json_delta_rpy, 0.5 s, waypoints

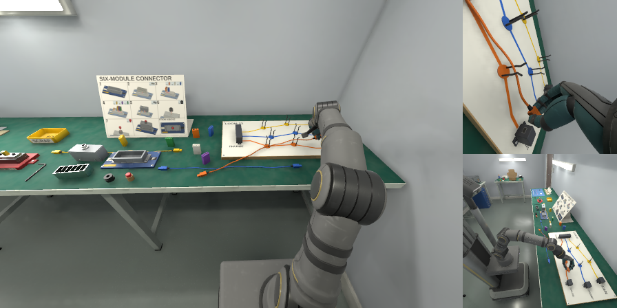R 569 -238 84, 0 -51 -86, 100 0 0, 11, tips 13 28 104, 17 51 105, 3 51 105. Base. Camera 24 155 475, 75 -2 -66, -3 -100 0

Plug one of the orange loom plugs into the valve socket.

{"arm": {"position": {"x": -2.6, "y": -3.0, "z": -0.4}, "rotation": {"roll": 1.7, "pitch": -0.1, "yaw": -0.8}, "grip": 0.00, "thumb": {"thumb_x": 1.0, "thumb_y": 18.0, "thumb_z": -7.0}, "index": {"index_x": -0.6, "index_y": -11.1, "index_z": -3.9}, "middle": {"middle_x": 1.0, "middle_y": -8.0, "middle_z": -4.0}}, "base": {"forward": 0.1, "left": -0.2, "turn_left": 0.0}}
